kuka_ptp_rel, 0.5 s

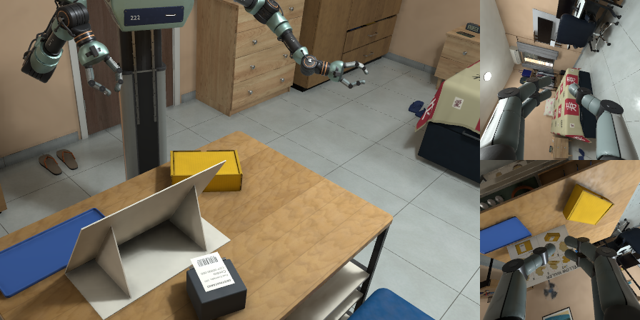R joints 20 37 129 56 -103 -61, 500 -252 324, 48 31 -82, -15 95 27, 13, tips 0 -16 145, 12 15 147, -12 15 147. L joints -25 63 76 -49 -45 142, 427 808 199, 59 80 -7, 11 -16 -98, 26, tips 0 22 145, 12 -21 146, -12 -21 146. Torso joints 820. Base. Camera 1817 -497 955, -73 39 -56, 43 90 7

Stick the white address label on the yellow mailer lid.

R: PTP_REL {A1 0.14, A2 -0.46, A3 0.05, A4 -0.35, A5 -0.41, A6 -0.10}
R: GRIP(13.5)
L: PTP_REL {A1 0.25, A2 -0.18, A3 -0.31, A4 -0.21, A5 0.29, A6 0.03}
L: GRIP(26.0)
SET_base({forward -21.7, left 64.6, turn_left -7.07})
